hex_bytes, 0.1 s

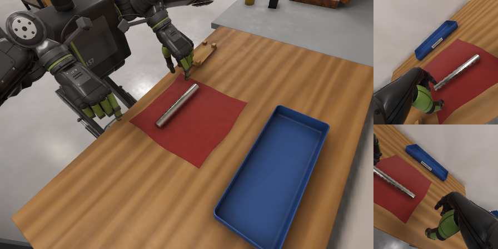R -231 385 335, 2 100 -1, 80 -2 -60, 36, tips 15 10 125, 15 78 126, 6 43 75, -10 40 66, -22 39 60. L -61 424 514, 1 100 -1, -76 1 65, 26, tips 15 -20 125, 15 -78 125, 6 -43 75, -10 -40 66, -21 -39 60. Base. Camera 1376, -7 81 59, 100 8 0

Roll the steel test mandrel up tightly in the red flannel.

8AD804850800800800B968008268028017D680280080080080080080080080080078A84A8008088047DBCD080D73D7E580E8C57E68008007E78018037E67FC8027EB800800800
